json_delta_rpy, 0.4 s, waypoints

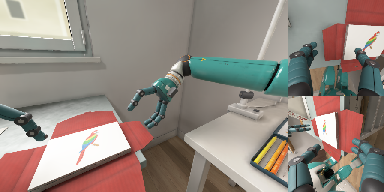R 482 9 799, -38 67 -63, 30 -56 -78, 81, tips 0 -50 146, 12 49 147, -12 49 146. L 354 292 797, 8 -20 -98, 46 -86 21, 100, tips 0 59 149, 12 -57 150, -12 -58 150. Base. Head 0 20. Camera 192 0 971, 94 0 -34, 0 -100 0

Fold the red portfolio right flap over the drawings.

{"right": {"position": {"x": -0.5, "y": 0.8, "z": -1.2}, "rotation": {"roll": 0.0, "pitch": -0.2, "yaw": -0.6}, "grip": 0.65, "thumb": {"thumb_x": 0.0, "thumb_y": 0.6, "thumb_z": 0.0}, "index": {"index_x": 0.0, "index_y": -0.4, "index_z": 0.0}}, "left": {"position": {"x": 0.8, "y": 0.2, "z": -0.1}, "grip": 1.00, "thumb": {"thumb_x": 0.0, "thumb_y": 16.2, "thumb_z": -3.0}, "index": {"index_x": 0.0, "index_y": -17.2, "index_z": -3.4}, "middle": {"middle_x": 0.0, "middle_y": -15.9, "middle_z": -3.4}}, "base": {"forward": -0.3, "left": 0.2, "turn_left": 0.0}, "head": {"pan": -0.4, "tilt": 0.0}}
